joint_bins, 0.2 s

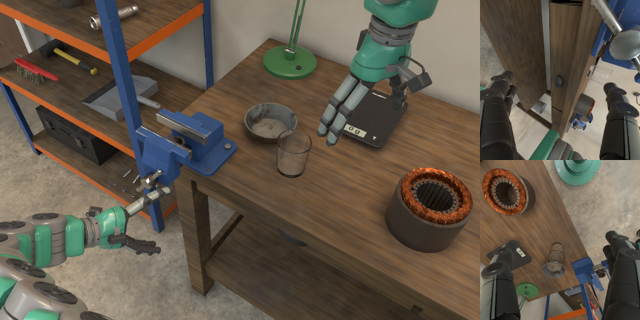R joints 6 1 2 18 -3 34 -91, 455 -279 1203, 0 0 -100, 11 99 0, 126, tips 0 -75 146, 12 74 147, -12 74 147. L joints -25 19 27 14 30 28 69, 694 12 877, -4 -89 -46, 18 -46 87, 126, tips 0 75 145, 12 -74 147, -12 -74 147. Camera 173 186 1648, 54 -41 -74, -60 -80 1

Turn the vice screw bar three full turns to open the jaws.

128 128 128 128 128 128 128 255 128 128 128 128 128 128 128 128 128 127 128 125 125 133 130 137 255 128 128 128 128 128 128 128 128 128
